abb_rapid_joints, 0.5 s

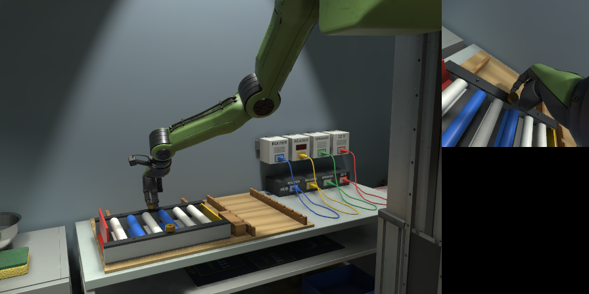R joints 3 37 60 -57 82, 380 -575 78, 0 0 -100, 14 -99 0, 7, tips 8 32 125, 22 64 126, 7 45 70, -10 41 62. Torso joints 925. Base. Camera 438 504 437, -24 -95 -18, -97 25 -3
MoveAbsJ [3.0,36.7,59.6,-57.0,81.7], vmax, fine, tool0;
g_MoveTo 7.1;
Set_thumb [8.2,32.0,124.8];
Set_index [22.5,63.6,125.7];
Set_middle [6.5,44.6,70.0];
Set_ring [-9.8,41.2,62.3];
Set_torso [924.8];
Set_base [0.0,0.0,0.0];

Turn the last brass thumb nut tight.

MoveAbsJ [2.9,36.6,59.7,-57.1,81.8], vmax, fine, tool0;
g_MoveTo 10.7;
Set_thumb [17.0,28.6,123.8];
Set_index [14.7,67.8,125.4];
Set_middle [6.5,44.6,69.1];
Set_ring [-9.8,41.2,62.4];
